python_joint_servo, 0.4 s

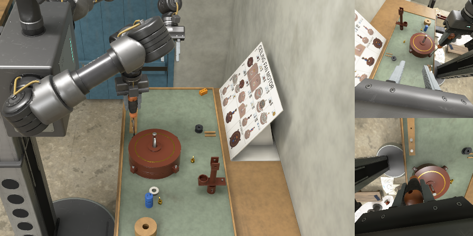R joints 116 -15 -110 116 -56 12 -61, 326 59 215, 0 -1 -100, 98 20 0, 33. L joints 70 61 -55 115 -72 25 60, 463 244 289, 1 -71 -71, -100 -1 0, 46. Torso joints 811. Base. Camera 405 -1148 1294, 5 73 -69, 100 -4 4
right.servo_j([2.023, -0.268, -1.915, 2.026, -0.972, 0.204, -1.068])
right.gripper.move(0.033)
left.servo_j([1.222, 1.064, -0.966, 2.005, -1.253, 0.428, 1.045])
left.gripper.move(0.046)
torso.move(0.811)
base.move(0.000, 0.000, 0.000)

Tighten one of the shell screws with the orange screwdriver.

right.servo_j([2.081, -0.287, -1.968, 2.033, -0.881, 0.215, -2.010])
right.gripper.move(0.000)
left.servo_j([1.224, 1.063, -0.965, 2.005, -1.254, 0.428, 1.046])
